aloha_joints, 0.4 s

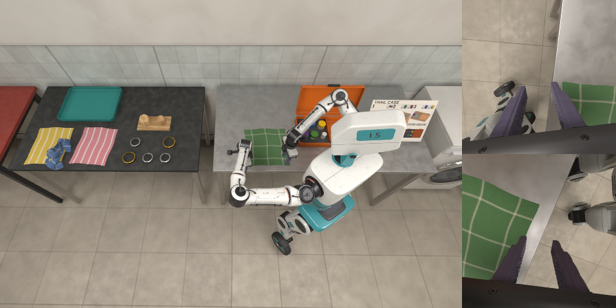R joints 114 -1 -109 104 111 -67 27, 322 64 143, 0 0 -100, -94 35 0, 45. L joints 115 63 -119 112 98 -80 -66, 418 314 142, 0 0 -100, 93 -36 0, 44. Torso joints 387. Base. Camera -110 742 1530, 41 -26 -87, -55 -83 -1
[2.011, 1.102, -2.076, 1.950, 1.715, -1.403, -1.149, 0.34, 1.990, -0.021, -1.898, 1.808, 1.933, -1.171, 0.475, 0.35, 0.387, 0.000, 0.000, 0.000]

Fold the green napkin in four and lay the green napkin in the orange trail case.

[2.013, 1.111, -2.077, 1.958, 1.711, -1.402, -1.149, 0.34, 1.991, -0.027, -1.897, 1.807, 1.934, -1.172, 0.479, 0.35, 0.387, 0.027, -0.002, -0.142]
